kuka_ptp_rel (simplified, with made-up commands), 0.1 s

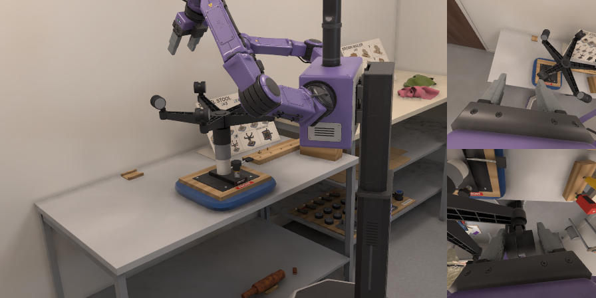R joints 108 67 86 108 66 148 4, 377 -275 1089, -44 14 -89, -26 -96 -2, 63. L joints 135 69 100 93 -23 -127 -129, 449 333 1367, 54 -31 -79, -50 -87 0, 62. Torso joints 757. Base. Camera -206 1754 1600, 34 -88 -34, -94 -34 -6

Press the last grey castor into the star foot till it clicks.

R: PTP_REL {A1 2.17, A2 -0.58, A3 -0.68, A4 -0.80, A5 -0.58, A6 2.37, A7 -1.58}
L: PTP_REL {A1 0.00, A2 0.06, A3 0.01, A4 0.02, A5 0.02, A6 -0.01, A7 -0.02}
